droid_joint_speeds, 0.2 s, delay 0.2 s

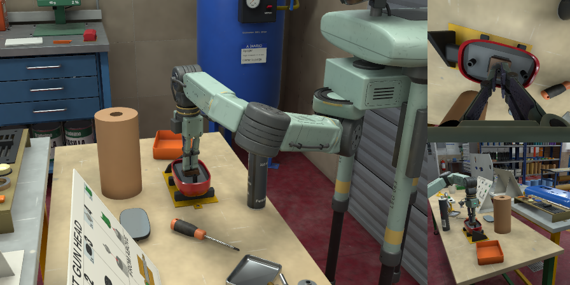R joints -41 107 78 121 70 91 84, 592 -151 95, 0 0 -100, -25 97 0, 7. Torso joints 621. Base. Camera 829 1077 690, -22 -89 -39, -97 24 1

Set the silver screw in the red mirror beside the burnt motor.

[-0.03, 0.10, 0.05, 0.03, -0.06, -0.09, -1.69, 0.96, 0.006, 0.000, 0.000, 0.00]
